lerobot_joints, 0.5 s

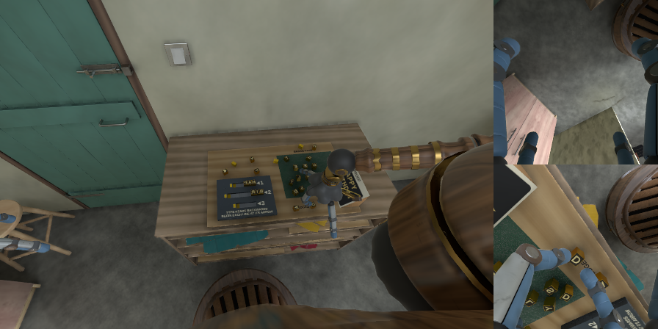R joints 85 89 -132 135 57 -63 -30, 368 -394 62, 0 0 -100, 2 100 0, 27, tips 0 -23 179, 146 0 157, 0 23 179, -146 0 157. L joints -73 -66 103 133 80 -115 110, 365 554 300, 0 0 -100, 0 -100 0, 195, tips 0 110 179, 110 0 179, 0 -110 179, -110 0 179. Torso joints 413. Base. Head -16 55. Camera 102 -20 846, 55 -16 -82, -28 -96 0
{"right_j1.pos": 85.0, "right_j2.pos": 88.6, "right_j3.pos": -131.6, "right_j4.pos": 135.2, "right_j5.pos": 56.7, "right_j6.pos": -62.9, "right_j7.pos": -29.7, "right_grip.pos": 14, "right_thumb_x.pos": 0.0, "right_thumb_y.pos": -23.1, "right_thumb_z.pos": 179.1, "right_index_x.pos": 146.0, "right_index_y.pos": 0.0, "right_index_z.pos": 157.5, "right_middle_x.pos": 0.0, "right_middle_y.pos": 23.3, "right_middle_z.pos": 179.1, "right_ring_x.pos": -145.8, "right_ring_y.pos": 0.0, "right_ring_z.pos": 157.5, "left_j1.pos": -72.6, "left_j2.pos": -65.9, "left_j3.pos": 102.5, "left_j4.pos": 132.6, "left_j5.pos": 79.5, "left_j6.pos": -115.0, "left_j7.pos": 110.2, "left_grip.pos": 100, "left_thumb_x.pos": 0.0, "left_thumb_y.pos": 109.8, "left_thumb_z.pos": 178.8, "left_index_x.pos": 109.8, "left_index_y.pos": 0.0, "left_index_z.pos": 178.8, "left_middle_x.pos": 0.0, "left_middle_y.pos": -109.8, "left_middle_z.pos": 178.8, "left_ring_x.pos": -109.8, "left_ring_y.pos": 0.0, "left_ring_z.pos": 178.8, "t1.pos": 412.8, "forward.pos": 0.0, "left.pos": 0.0, "turn_left.pos": 0.0, "pan.pos": -16.2, "tilt.pos": 55.0}

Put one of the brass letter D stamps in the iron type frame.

{"right_j1.pos": 84.7, "right_j2.pos": 88.5, "right_j3.pos": -131.6, "right_j4.pos": 135.3, "right_j5.pos": 56.5, "right_j6.pos": -63.2, "right_j7.pos": -29.5, "right_grip.pos": 14, "right_thumb_x.pos": 0.0, "right_thumb_y.pos": -22.7, "right_thumb_z.pos": 178.7, "right_index_x.pos": 145.9, "right_index_y.pos": 0.0, "right_index_z.pos": 157.6, "right_middle_x.pos": 0.0, "right_middle_y.pos": 23.7, "right_middle_z.pos": 179.5, "right_ring_x.pos": -145.5, "right_ring_y.pos": 0.0, "right_ring_z.pos": 157.7, "left_j1.pos": -72.5, "left_j2.pos": -65.9, "left_j3.pos": 102.5, "left_j4.pos": 132.6, "left_j5.pos": 79.5, "left_j6.pos": -115.0, "left_j7.pos": 110.2, "left_grip.pos": 100, "left_thumb_x.pos": 0.0, "left_thumb_y.pos": 109.8, "left_thumb_z.pos": 178.8, "left_index_x.pos": 109.8, "left_index_y.pos": 0.0, "left_index_z.pos": 178.8, "left_middle_x.pos": 0.0, "left_middle_y.pos": -109.8, "left_middle_z.pos": 178.8, "left_ring_x.pos": -109.8, "left_ring_y.pos": 0.0, "left_ring_z.pos": 178.8, "t1.pos": 412.8, "forward.pos": 0.0, "left.pos": 0.0, "turn_left.pos": 0.0, "pan.pos": -16.0, "tilt.pos": 55.0}
